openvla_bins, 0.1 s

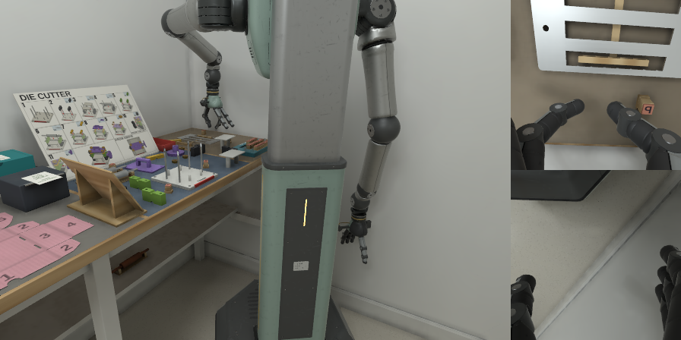R 430 341 1362, 3 94 35, -21 -33 92, 126, tips 0 -75 145, 23 74 147, 0 74 147, -23 74 147. L -208 -222 1564, -4 94 34, -86 -20 46, 23, tips 0 21 145, 23 -98 133, 0 -20 147, -23 -100 131. Base. Camera 1207, 2 -94 -34

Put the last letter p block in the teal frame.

128 128 128 128 128 128 255 128 128 128 128 128 128 128 128 128 128 128 128 115 124 140 126 128 128 48 128 128 128 128 128 128 128 128 128 128 128 128 128 128 128
